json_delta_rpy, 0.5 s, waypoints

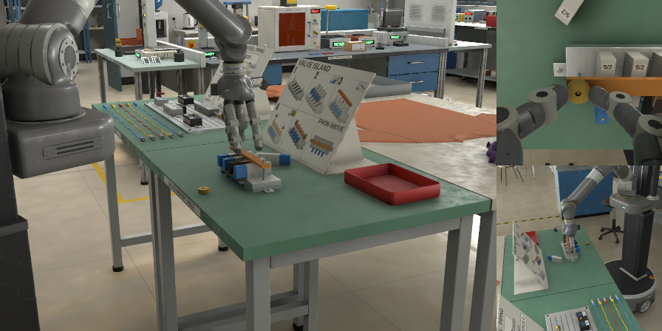R 660 146 894, 0 0 -100, -38 -93 0, 20, tips 0 -23 175, 30 96 175, 0 20 178, -30 99 175. Camera -409 -1048 1289, 65 70 -29, 73 -69 -1

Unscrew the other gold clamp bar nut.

{"arm": {"position": {"x": -0.7, "y": 0.9, "z": -0.2}, "rotation": {"roll": 0.5, "pitch": 0.3, "yaw": 67.8}, "grip": 0.03, "thumb": {"thumb_x": 0.0, "thumb_y": 8.5, "thumb_z": -2.7}, "index": {"index_x": 0.0, "index_y": -0.9, "index_z": 0.1}, "middle": {"middle_x": 0.0, "middle_y": -16.2, "middle_z": -5.7}, "ring": {"ring_x": 0.0, "ring_y": -3.3, "ring_z": 1.8}}}
